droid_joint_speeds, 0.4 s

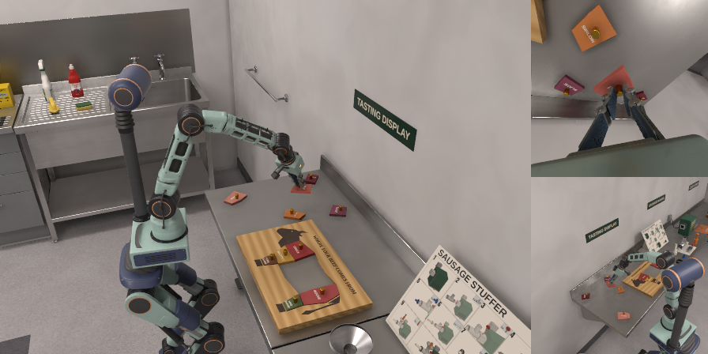R joints 13 17 13 102 27 43 -63, 587 88 119, 36 36 -86, -71 71 1, 15. Torso joints 266. Base. Camera 155 -1556 1142, 15 85 -50, 98 -19 -2

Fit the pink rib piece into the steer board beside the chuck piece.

[-0.08, -0.22, -0.21, 0.28, -0.14, -0.30, 0.67, 0.94, 0.000, 0.000, 0.000, 0.000]
